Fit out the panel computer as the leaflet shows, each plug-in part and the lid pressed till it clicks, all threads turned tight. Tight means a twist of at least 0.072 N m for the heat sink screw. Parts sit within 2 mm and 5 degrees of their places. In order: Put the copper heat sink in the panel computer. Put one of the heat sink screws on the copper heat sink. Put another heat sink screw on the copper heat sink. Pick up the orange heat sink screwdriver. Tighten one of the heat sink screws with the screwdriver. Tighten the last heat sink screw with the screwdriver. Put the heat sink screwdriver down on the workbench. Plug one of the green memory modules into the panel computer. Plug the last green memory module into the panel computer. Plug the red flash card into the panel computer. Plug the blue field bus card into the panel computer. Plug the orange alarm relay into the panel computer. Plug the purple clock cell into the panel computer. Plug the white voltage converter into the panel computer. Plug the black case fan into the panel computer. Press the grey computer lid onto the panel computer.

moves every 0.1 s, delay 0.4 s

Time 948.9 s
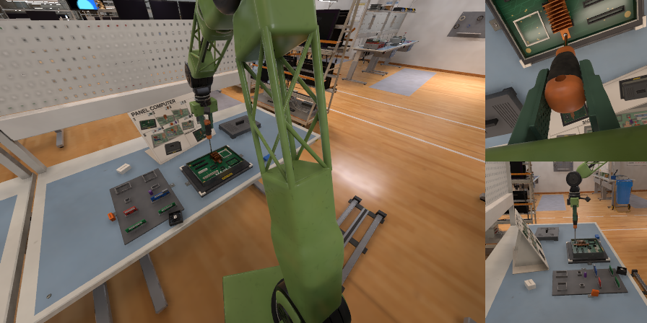C542 R454607425500600499422500437031e501486337

R500500501499459500500
R500500501500460500500
R500500500500460500500
R500500500500459501500
R500500500500459501500
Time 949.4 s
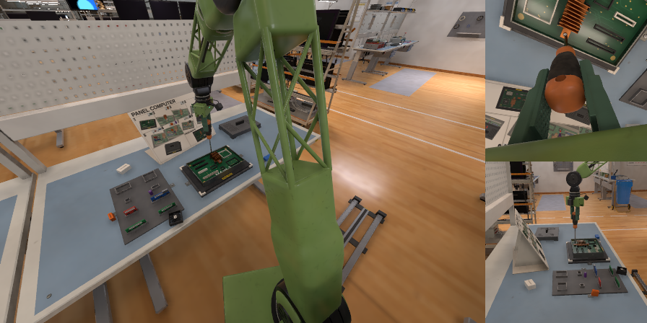C542 R454607425500600499487499401031e501486337

R500500500500461500500
R500502500500473500500
R500506501
R500506500499504500500
R500505499499513500500
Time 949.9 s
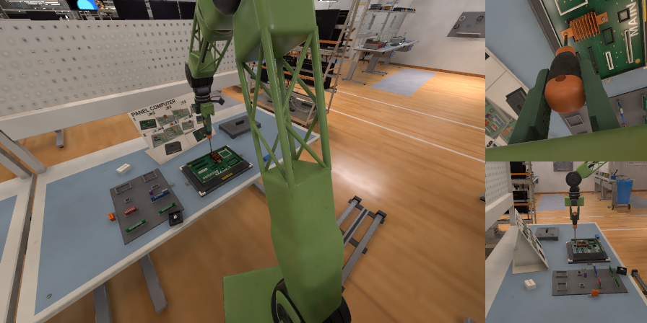C542 R454607425500600499559499419031e501486337

R500505499499512500500
hold
R499505500499502500500
hold
R500505500499502500500
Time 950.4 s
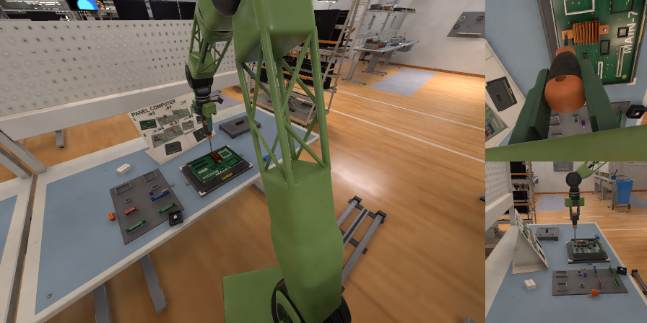C542 R454608425500600499571499429031e501486338

R500505499499513500500
R500505499500527500500
R500505499500535500500
R500505500499537500500
R500505500499537500500
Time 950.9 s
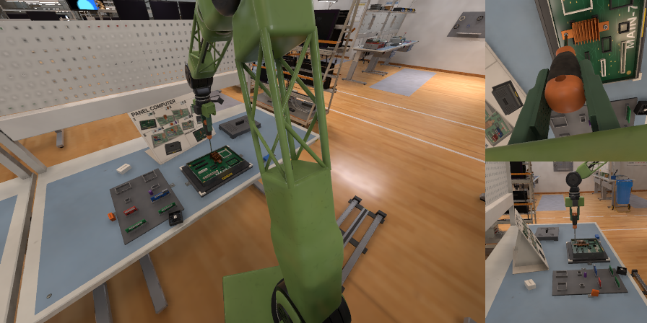C542 R454608425500600500567499426031e501486338

R500505499499538500500
R500505499500538500500
R499505499499537500500
R499505500499537500500
R500505500499538500500
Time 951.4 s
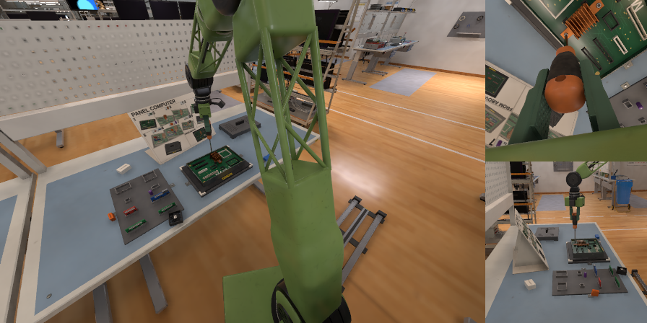C542 R454608425500600500514499401031e501486338

R500505499500538500500
R500505499500537500500
R499505500499537500500
R499505500499538500500
R499505500499538500500
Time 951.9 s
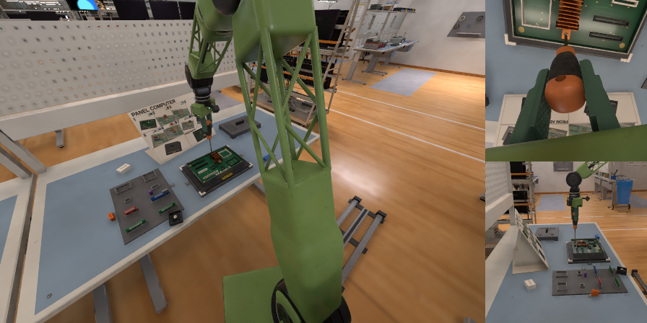C542 R454608425500600500448500414031e501486338

R500505499500538500500
R500505500499538500500
R500505500499537500500
R499505500499538500500
R499505499500538500500
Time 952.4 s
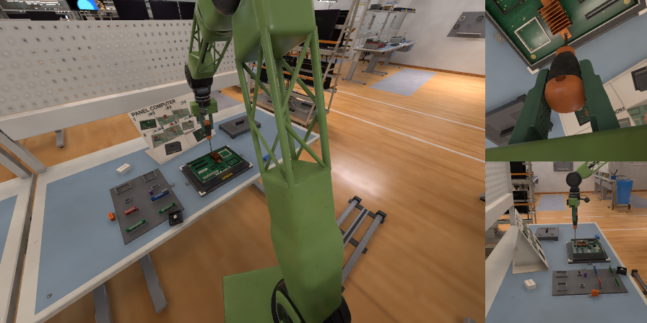C542 R453608425500600500406500466031e500486338

R500505499500530500500
R500500501500496500500
hold
hold
hold
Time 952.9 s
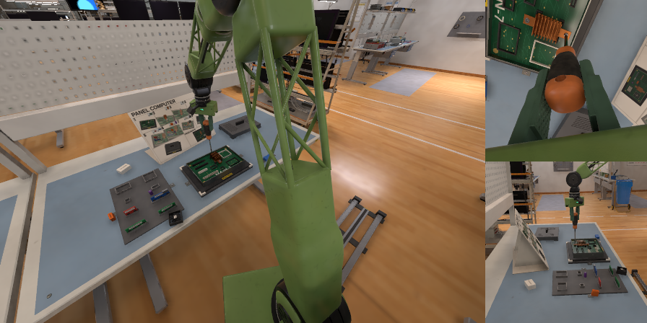C542 R453608425500600500405500532031e500486338

hold
R501488499500500500500
R502478497500498500500
R503480495500489500500
R503491495500479500500
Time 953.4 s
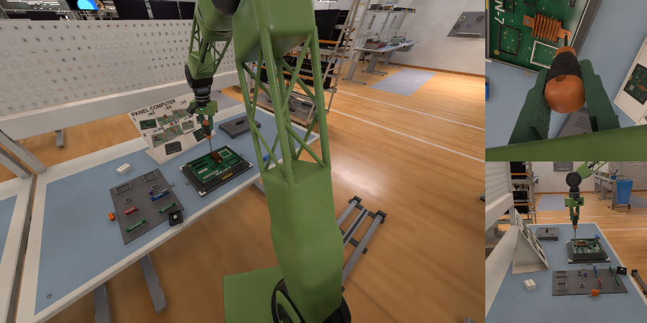C542 R453608425500600499404500529031e501486337

R504497495500470500500
R506496494500465500500
R506496494500462500500
R505497494500462500500
R504498494500462500500
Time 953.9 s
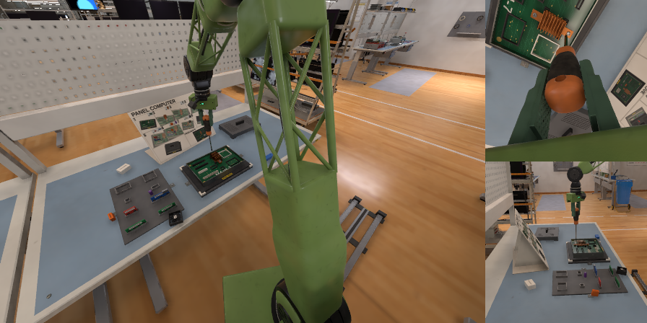C542 R455601423500600500400500507031e503484333

R504499495500462500500
R505499495500461500500
R505499495500461500500
R504499495500462500500
R504499495500462500500
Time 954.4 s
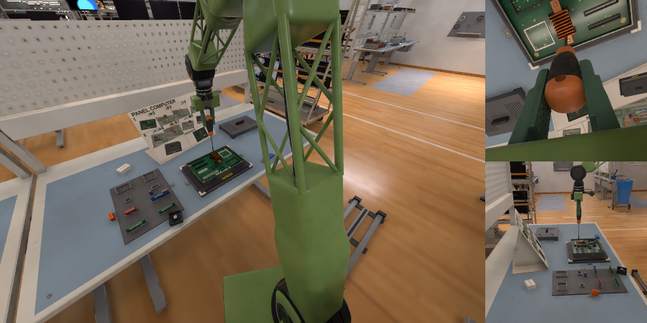C542 R457599420500600500420500440031e505482330

R504499495500462500500
R504499495500462500500
R504500495500461500500
R504500495500461500500
R504500495500462499500
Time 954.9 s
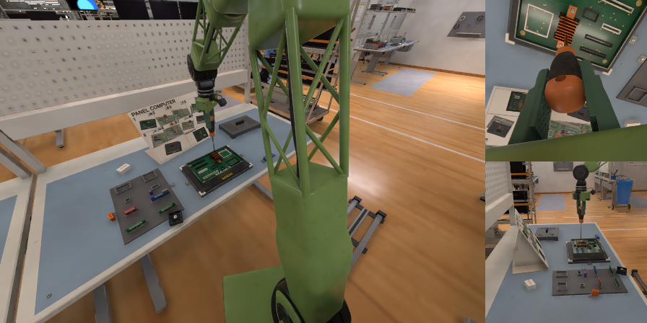C542 R460599417500600500479500402031e507481327

R504500495500462499500
R504500495500461500500
R505500495500461500500
R505500494500462500500
R505500494500462500500
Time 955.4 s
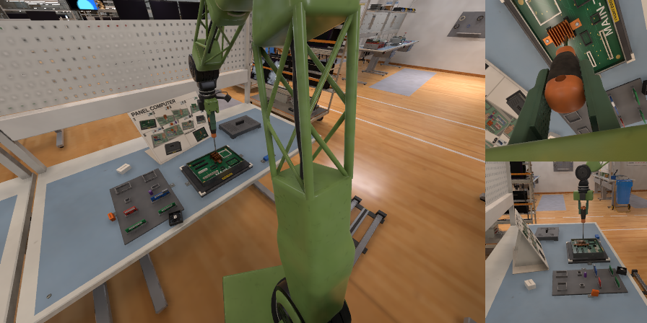C542 R462599415500600500549500413031e508480325

R505500494500462500500
R505501493500462500500
R505503493500467500500
R504505495500474500500
R502509497500484500500
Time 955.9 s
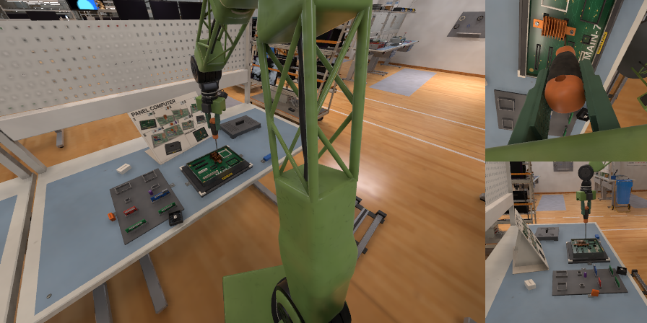C542 R464599412500600500594500467031e510478323

R501513498500492500500
R501510499
hold
hold
hold
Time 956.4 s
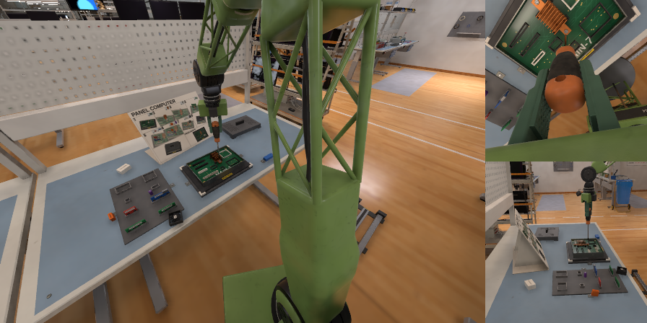C542 R466602409500600500599500514031e511478321

R499503502
R499505504
R499505503
R500503501
R500503500
R500505500499503500500
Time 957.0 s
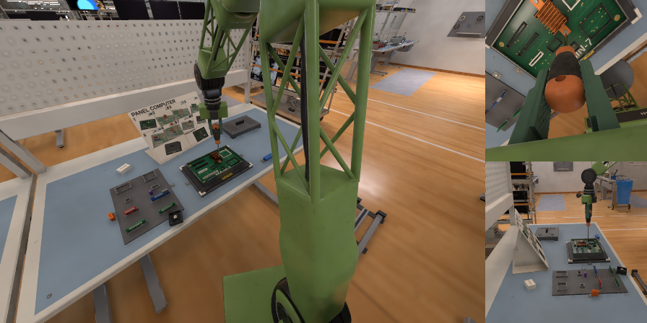C542 R466605409500600500599500515031e510478322

R500504500500517500500
R500503500500533500500
R500503500500540500500
R500503500500542500500
R500503500500542500500
